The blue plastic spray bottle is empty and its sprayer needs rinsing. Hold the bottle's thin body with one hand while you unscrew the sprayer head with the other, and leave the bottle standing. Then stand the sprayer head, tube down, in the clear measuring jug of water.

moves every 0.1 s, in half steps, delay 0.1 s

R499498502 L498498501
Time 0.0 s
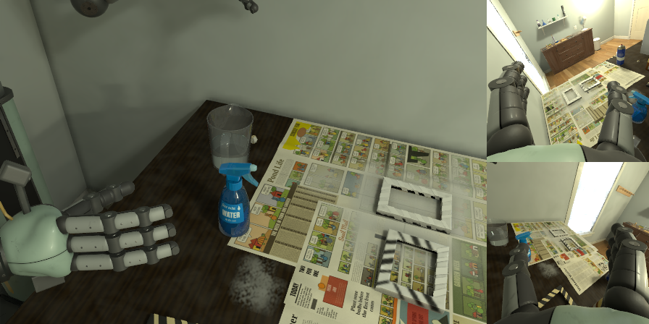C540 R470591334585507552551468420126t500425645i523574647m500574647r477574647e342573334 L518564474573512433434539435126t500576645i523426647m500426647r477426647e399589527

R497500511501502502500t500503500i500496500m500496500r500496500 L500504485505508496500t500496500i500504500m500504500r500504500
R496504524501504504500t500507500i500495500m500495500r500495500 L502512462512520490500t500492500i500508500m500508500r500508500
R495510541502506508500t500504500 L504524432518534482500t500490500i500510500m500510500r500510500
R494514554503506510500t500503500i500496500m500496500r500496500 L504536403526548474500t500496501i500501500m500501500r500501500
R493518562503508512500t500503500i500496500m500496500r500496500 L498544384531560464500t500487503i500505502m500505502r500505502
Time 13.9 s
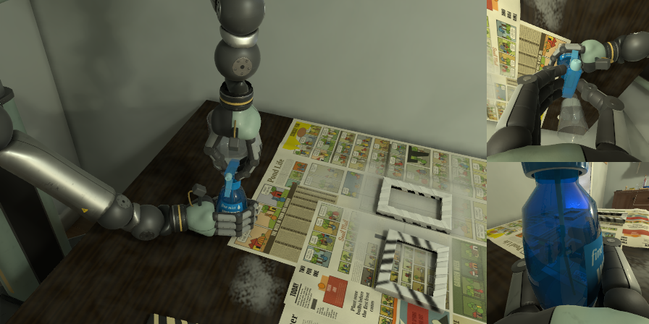C540 R508667409598501520520500402007t500483641i523509643m500508643r477508643e389601391 L499631406500600500400500509016t500522644i523490646m500488646r477485647e477536471

L498478499500506500500
L498464499500512500500i500499500m500499500r500499500e504468493
L496460501500524500500t500500499m500499500r500498500e505456496
L497468503500548500500t500503500i500496500m500496500r500495500e503460495
L497480503500572500500t500507500i500488500m500489500r500491500e499456490
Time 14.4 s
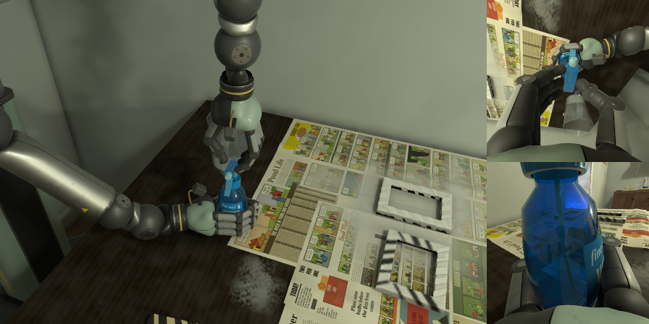C540 R508667409598501520520500402007t500483641i523509643m500508643r477508643e388601391 L500625405500600500402500520019t500523645i523489646m500486647r477484647e478530471

L497488503500592500500t500508500i500486500m500488500r500491500e496454487
L497494503498602501500t500506500e497462488
L497498503498604501500t500502500
L497498503498606499500t500499500
L497500503498606501500t500498500
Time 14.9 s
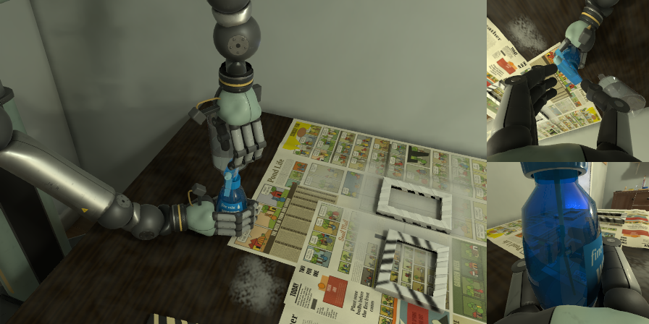C540 R508667409598501520520500402007t500483641i523509643m500508643r477508643e389601391 L499622406500600500449500586038t500530645i523475646m500474647r477474647e478520469

L497500503500606500500
L497498503500606500500
L495498504498604501500
L497498503498606501500e496484493
L497498503498608501500
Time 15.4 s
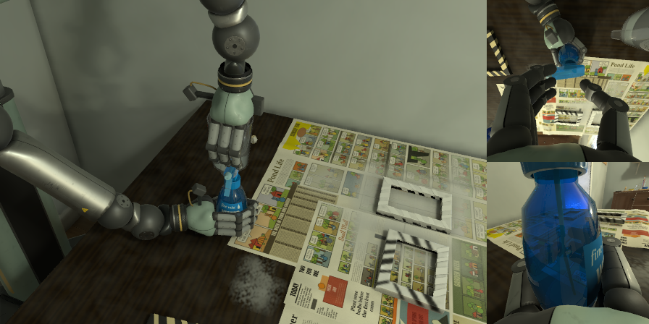C540 R508667409598501520520500402007t500483641i523509643m500508643r477508643e389601391 L499623406500600500544500590037t500529645i523474646m500474647r477474647e476513467

L497498503498608501500e499500498
L497498503498604499500
L497504503498596501500e499506498
Re504498501 L498508501498584501500e501516496
L496522501500562500500e504528499
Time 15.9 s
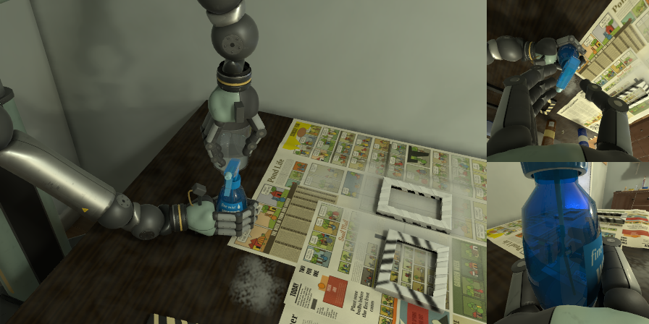C540 R508667409598501520520500402007t500483641i523509643m500508643r477508643e388601391 L499623407500600500599500515037t500529645i523474646m500474647r477474647e476511467

L498534501499540498500
L496536501500520500500
L498526501500508500500e500530494
L498514501
Rt500513496i500493498m500495499r500494498
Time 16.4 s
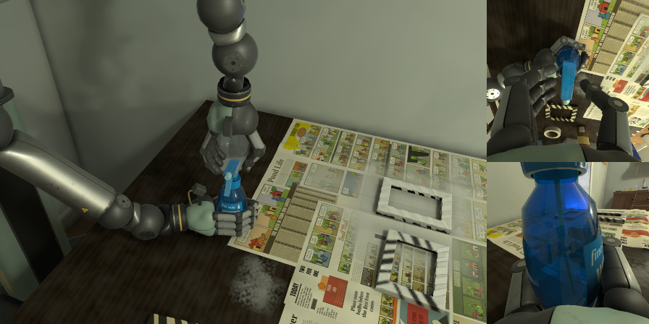C540 R508667409598501520520500402007t500483641i523509643m500508643r477508643e389601391 L498631407500600500598500480037t500529645i523474646m500474647r477474647e476518466

hold
hold
L497498503t500497500i500503500m500504500r500504500
L495498504500498500500t500494500i500507500m500507500r500508500
L496498501500496500500t500491500i500510500m500510500r500511500
L498498501500492500500t500489500i500506500m500505500r500506500
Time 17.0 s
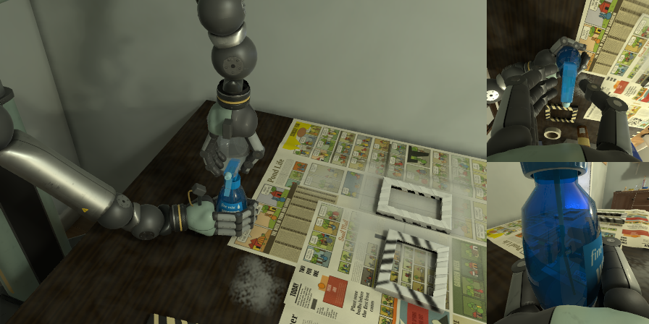C540 R508667409598501520520500402008t500483642i523509643m500509643r477507643e389601391 L498631407500600500598500481032t500527645i523476646m500477647r477477647e476519466

L498498501500472500500t500496500i500505500m500505500r500506499
L498498501499446498500i500504500m500504500r500502499
L500498500502420499500t500492497i500504499m500505499r500508498
L500498500502402499500t500482493i500508497m500509497r500513496
Rt500514495m500494498r500496499 L500498500502394499500t500476489i500510496m500511495r500516494
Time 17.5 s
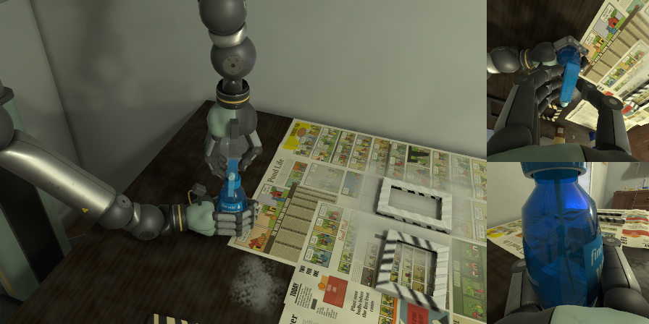C540 R508667409598501520520500402008t500483642i523509643m500509643r477507643e389601391 L498631407500600500598500519019t500521645i523485646m500484647r477482647e477523468

L501496502502392499500m500511495e500526506
Re502500501 L499496502502392499500t500478490i500509497m500512495r500516494
L501496502502390499500t500480491
L499496502500392500500i500508497m500511496
L499496502502392499500r500515495e498508501
